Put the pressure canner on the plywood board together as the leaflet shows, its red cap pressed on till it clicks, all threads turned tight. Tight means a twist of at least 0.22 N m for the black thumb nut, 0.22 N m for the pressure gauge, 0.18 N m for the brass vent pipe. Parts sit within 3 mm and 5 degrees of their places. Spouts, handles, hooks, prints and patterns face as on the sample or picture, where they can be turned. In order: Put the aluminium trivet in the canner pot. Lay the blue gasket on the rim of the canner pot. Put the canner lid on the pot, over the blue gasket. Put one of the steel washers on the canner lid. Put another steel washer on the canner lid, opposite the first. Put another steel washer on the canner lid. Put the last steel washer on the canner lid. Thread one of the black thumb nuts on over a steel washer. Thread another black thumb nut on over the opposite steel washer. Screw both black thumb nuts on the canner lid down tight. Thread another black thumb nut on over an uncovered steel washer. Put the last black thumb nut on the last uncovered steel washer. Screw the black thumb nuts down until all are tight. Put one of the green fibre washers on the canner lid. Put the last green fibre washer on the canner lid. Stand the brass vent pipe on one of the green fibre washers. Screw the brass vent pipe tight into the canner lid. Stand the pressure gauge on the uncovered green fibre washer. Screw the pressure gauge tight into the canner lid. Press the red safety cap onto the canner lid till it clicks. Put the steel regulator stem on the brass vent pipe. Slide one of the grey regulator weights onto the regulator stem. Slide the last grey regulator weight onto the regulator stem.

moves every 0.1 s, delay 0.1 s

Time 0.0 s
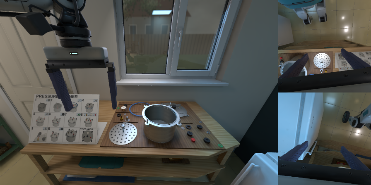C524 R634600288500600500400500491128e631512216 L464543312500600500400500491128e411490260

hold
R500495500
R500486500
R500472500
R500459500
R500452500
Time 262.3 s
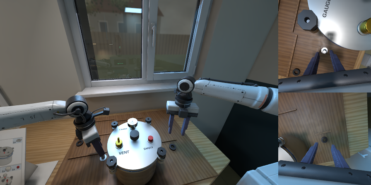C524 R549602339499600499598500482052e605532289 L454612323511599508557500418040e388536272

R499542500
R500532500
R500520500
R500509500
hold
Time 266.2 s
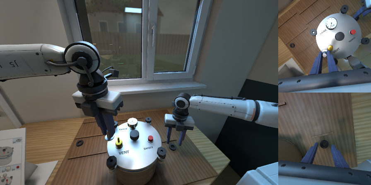C524 R549619339500600500598500482052e605539290 L475570311502599514597501477017e405508273

L511502494500480499500
L504505498500487499500
L500503500500494500500
hold
hold
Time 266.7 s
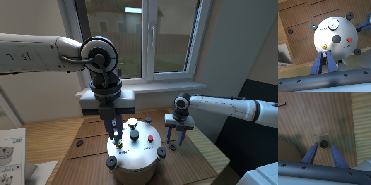C524 R549619339500600500598500482052e605539290 L481569308498599514600501508017e411504274

hold
L500500500
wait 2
L500501506
L499501511
L499502513500500499500
L499502512500500499500
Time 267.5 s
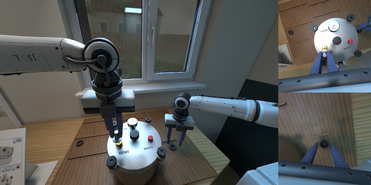C524 R549619339500600500598500482052e605539290 L481570310498599514600501508017e412504274

L500504507
L501506502
L500508500
L500508500
hold
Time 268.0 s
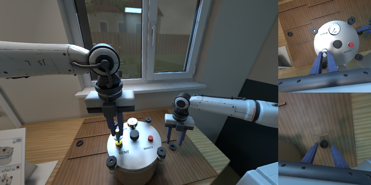C524 R549619339500600500598500482052e605539290 L481573314499599514600500508017e412506276

hold
hold
L500504499
L500508500
L500509500
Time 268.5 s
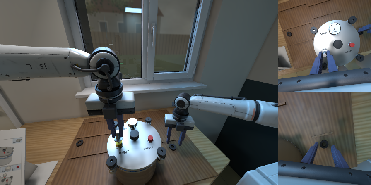C524 R549619339500600500598500482052e605539290 L481574313499599514600500508017e412507276

L500508500500500500523
L500505500
hold
hold
hold
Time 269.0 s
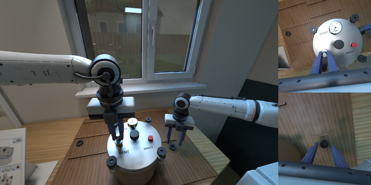C524 R549619339500600500598500482052e605539290 L481578314498599514600500508018e412508277

hold
L500499500
L500492500
L500482500
L500470500
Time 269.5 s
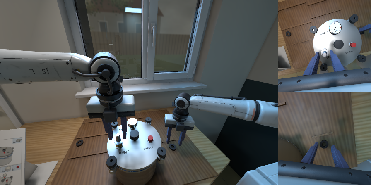C524 R549619339500600500598500482052e605539290 L481575313498599514600500508040e412508277

L500464500499500500500e504485492
L499473500496504500500
L496489500493510500512
L486507505489516500500
L474519510485521501500
